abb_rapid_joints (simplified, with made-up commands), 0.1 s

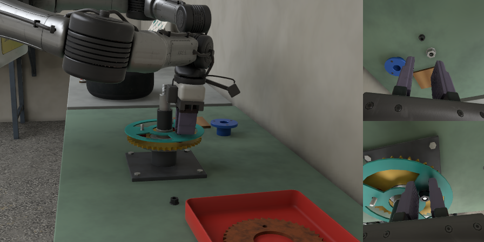R joints 79 40 -90 103 83 -87 -125, 502 -180 110, -7 -1 -100, 13 -99 0, 20. L joints 87 21 -93 92 87 -86 -41, 534 45 162, 0 0 -100, -93 38 0, 30. Torso joints 372. Base. Camera 419 -1238 418, 7 96 -27, 100 -6 3
T_ROB_R: MoveAbsJ [78.6,40.2,-90.3,102.7,83.2,-86.8,-124.9], v10, fine, tool0;
T_ROB_R: g_MoveTo 19.6;
T_ROB_L: MoveAbsJ [87.0,21.3,-93.1,92.3,87.0,-86.0,-41.2], v10, fine, tool0;
T_ROB_L: g_MoveTo 29.7;
Set_torso [372.1];
Set_base [0.0,0.0,0.0];

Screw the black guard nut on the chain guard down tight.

T_ROB_R: MoveAbsJ [78.6,40.2,-90.2,102.7,83.2,-86.7,-124.7], v10, fine, tool0;
T_ROB_R: g_MoveTo 7.0;
Set_base [0.0,0.2,0.0];
